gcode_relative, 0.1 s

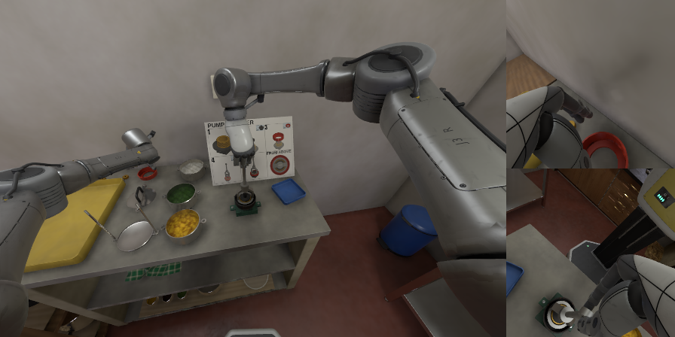R 593 23 255, 32 10 -94, -90 -27 -34, 2, tips 16 36 135, 17 62 136, 7 47 80, -11 43 71. L 810 537 65, 23 -5 -97, -20 -98 0, 101, tips 9 8 134, 26 -109 136, 6 -111 135, -11 -43 72. Base. Camera 142 1 603, 76 -2 -65, -2 -100 0

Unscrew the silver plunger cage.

T1 G91 G1 X0.2 Y-0.7 Z0.2 A0.0 B-0.5 C7.1 S0.0
T1 M100 (thumb) 0.0 1.5 0.2
T1 M100 (index) 0.0 -1.8 0.1
T1 M100 (middle) 0.0 0.0 -2.0
T1 M100 (ring) 0.6 0.0 -2.8
T2 G91 G1 X0.0 Y0.0 Z0.0 A0.0 B0.0 C0.0 S101.9
